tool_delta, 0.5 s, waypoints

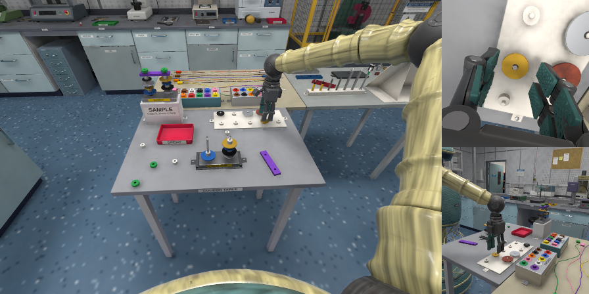R 214 535 805, 0 100 1, -5 -1 100, 52. Camera 595, 0 68 73, 100 0 0

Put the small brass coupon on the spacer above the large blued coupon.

R501499526500500500500
